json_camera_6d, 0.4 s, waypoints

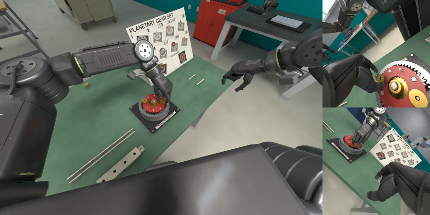R 266 -84 412, 0 54 84, -74 -57 36, 25, tips 12 13 105, 12 66 106, 5 36 62, -9 33 55, -18 33 50. L 6 -38 483, 1 55 84, -80 -49 33, 19, tips 13 -17 105, 13 -61 105, 5 -36 62, -8 -34 55, -18 -32 49. Base. Head -13 57. Camera 482, 0 -54 -84
{"right": {"position": [0.266, -0.084, 0.412], "rotation": [-0.673, 0.623, -0.399, -0.739, -0.568, 0.362], "gripper": 0.025, "thumb": [0.012, 0.013, 0.105], "index": [0.012, 0.066, 0.106], "middle": [0.005, 0.036, 0.062], "ring": [-0.009, 0.033, 0.055], "little": [-0.018, 0.033, 0.050]}, "left": {"position": [0.006, -0.038, 0.483], "rotation": [-0.595, 0.676, -0.434, -0.803, -0.494, 0.332], "gripper": 0.019, "thumb": [0.013, -0.017, 0.105], "index": [0.013, -0.061, 0.105], "middle": [0.005, -0.036, 0.062], "ring": [-0.008, -0.034, 0.055], "little": [-0.018, -0.032, 0.049]}, "base": [0.000, 0.000, 0.000], "head": [-0.218, 0.993]}

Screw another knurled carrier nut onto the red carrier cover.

{"right": {"position": [0.266, -0.084, 0.412], "rotation": [-0.674, 0.623, -0.398, -0.739, -0.568, 0.362], "gripper": 0.025, "thumb": [0.013, 0.013, 0.105], "index": [0.012, 0.066, 0.106], "middle": [0.005, 0.037, 0.062], "ring": [-0.009, 0.033, 0.055], "little": [-0.018, 0.033, 0.050]}, "left": {"position": [-0.108, -0.085, 0.491], "rotation": [-0.167, 0.829, -0.534, -0.986, -0.144, 0.084], "gripper": 0.026, "thumb": [0.013, -0.013, 0.105], "index": [0.013, -0.066, 0.105], "middle": [0.005, -0.037, 0.062], "ring": [-0.008, -0.034, 0.055], "little": [-0.017, -0.032, 0.050]}, "base": [0.000, 0.000, 0.000], "head": [-0.215, 0.992]}
